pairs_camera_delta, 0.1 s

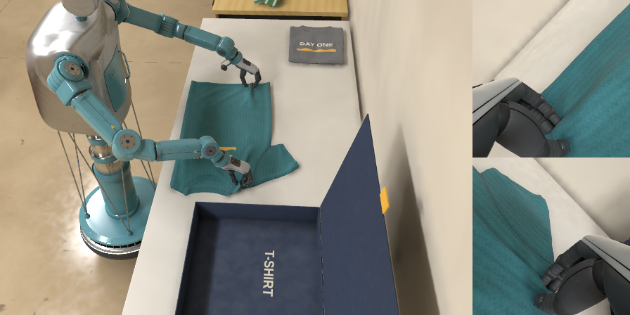R 18 93 1907, 6 71 71, 99 2 -10, 12, tips 15 31 125, 21 57 126, 4 59 125. L 67 -335 2332, 6 71 71, -99 -2 11, 20, tips 15 -26 124, 21 -63 125, 4 -60 125. Base. Camera 1434, -3 -71 -71

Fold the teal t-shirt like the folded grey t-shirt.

R: position x=+0 y=+2 z=+2 rotation rx=-0.1 ry=+0.0 rz=+0.0 grip=-11 thumb thumb_x=+0 thumb_y=+6 thumb_z=-1 index index_x=+0 index_y=-7 index_z=-1 middle middle_x=+0 middle_y=-5 middle_z=+0 | L: position x=+0 y=+2 z=+2 grip=-9 thumb thumb_x=+0 thumb_y=-4 thumb_z=+0 index index_x=+0 index_y=+5 index_z=+0 middle middle_x=+0 middle_y=+5 middle_z=+0
